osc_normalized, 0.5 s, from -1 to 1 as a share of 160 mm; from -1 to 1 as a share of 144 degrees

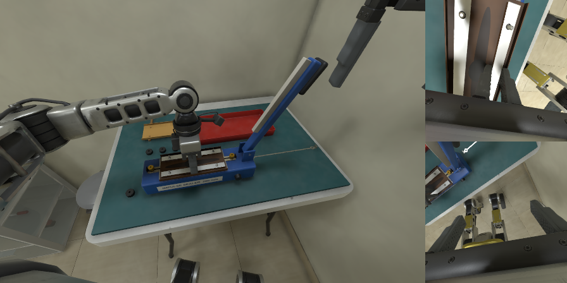R 358 -184 397, 0 0 -100, 0 -100 0, 110. L 373 110 101, -23 -8 -97, -91 -33 24, 16. Base. Head 9 47. Camera 119 13 495, 67 11 -73, 16 -99 0

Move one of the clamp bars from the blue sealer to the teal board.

[0.000, 0.000, 0.000, 0.000, 0.000, 0.000, -1.00, -0.001, 0.001, 0.127, 0.000, 0.000, 0.000, 0.75, 0.000, 0.000, 0.000, 0.000, 0.000]
